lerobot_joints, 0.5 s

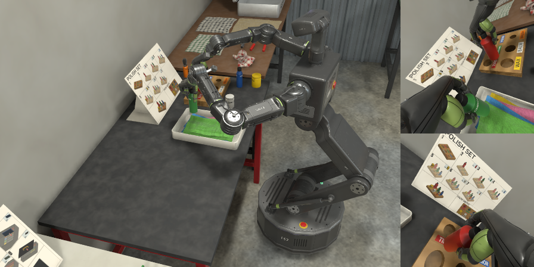R joints 105 1 -96 59 -103 69 -127, 624 63 162, -1 0 -100, 99 15 -1, 42, tips 15 15 124, 23 73 126, 6 72 125, -10 42 56, -22 42 51. L joints 86 59 -63 94 85 -76 7, 541 290 173, 0 0 -100, -89 45 -1, 34, tips 15 -18 125, 24 -68 125, 7 -65 125, -10 -43 56, -22 -42 51. Torso joints 340. Base. Camera -356 1647 1206, 42 -67 -61, -87 -49 -6
{"right_j1.pos": 105.1, "right_j2.pos": 1.2, "right_j3.pos": -95.7, "right_j4.pos": 58.9, "right_j5.pos": -102.9, "right_j6.pos": 69.5, "right_j7.pos": -126.9, "right_grip.pos": 44, "right_thumb_x.pos": 15.4, "right_thumb_y.pos": 14.8, "right_thumb_z.pos": 124.4, "right_index_x.pos": 23.4, "right_index_y.pos": 72.8, "right_index_z.pos": 125.7, "right_middle_x.pos": 6.4, "right_middle_y.pos": 71.8, "right_middle_z.pos": 125.4, "right_ring_x.pos": -10.4, "right_ring_y.pos": 42.0, "right_ring_z.pos": 56.3, "right_little_x.pos": -22.0, "right_little_y.pos": 41.5, "right_little_z.pos": 51.1, "left_j1.pos": 85.5, "left_j2.pos": 59.4, "left_j3.pos": -62.7, "left_j4.pos": 94.3, "left_j5.pos": 84.8, "left_j6.pos": -76.4, "left_j7.pos": 6.7, "left_grip.pos": 35, "left_thumb_x.pos": 14.8, "left_thumb_y.pos": -18.1, "left_thumb_z.pos": 124.6, "left_index_x.pos": 24.1, "left_index_y.pos": -68.0, "left_index_z.pos": 125.3, "left_middle_x.pos": 6.7, "left_middle_y.pos": -65.5, "left_middle_z.pos": 125.2, "left_ring_x.pos": -9.9, "left_ring_y.pos": -42.6, "left_ring_z.pos": 56.2, "left_little_x.pos": -21.9, "left_little_y.pos": -41.9, "left_little_z.pos": 50.7, "t1.pos": 339.6, "forward.pos": 0.0, "left.pos": 0.0, "turn_left.pos": 0.0}

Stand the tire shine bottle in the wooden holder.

{"right_j1.pos": 100.7, "right_j2.pos": -9.1, "right_j3.pos": -94.4, "right_j4.pos": 36.4, "right_j5.pos": -100.7, "right_j6.pos": 64.5, "right_j7.pos": -141.4, "right_grip.pos": 29, "right_thumb_x.pos": 16.2, "right_thumb_y.pos": 30.4, "right_thumb_z.pos": 122.4, "right_index_x.pos": 22.5, "right_index_y.pos": 65.1, "right_index_z.pos": 124.4, "right_middle_x.pos": 6.3, "right_middle_y.pos": 64.9, "right_middle_z.pos": 123.3, "right_ring_x.pos": -10.1, "right_ring_y.pos": 41.8, "right_ring_z.pos": 56.5, "right_little_x.pos": -21.6, "right_little_y.pos": 41.5, "right_little_z.pos": 50.9, "left_j1.pos": 85.6, "left_j2.pos": 59.4, "left_j3.pos": -62.7, "left_j4.pos": 94.4, "left_j5.pos": 84.8, "left_j6.pos": -76.5, "left_j7.pos": 6.8, "left_grip.pos": 20, "left_thumb_x.pos": 16.8, "left_thumb_y.pos": -33.1, "left_thumb_z.pos": 121.6, "left_index_x.pos": 22.9, "left_index_y.pos": -60.4, "left_index_z.pos": 123.3, "left_middle_x.pos": 6.4, "left_middle_y.pos": -59.5, "left_middle_z.pos": 123.2, "left_ring_x.pos": -10.4, "left_ring_y.pos": -42.5, "left_ring_z.pos": 56.0, "left_little_x.pos": -21.3, "left_little_y.pos": -41.1, "left_little_z.pos": 51.1, "t1.pos": 339.6, "forward.pos": 0.0, "left.pos": 0.1, "turn_left.pos": 0.0}
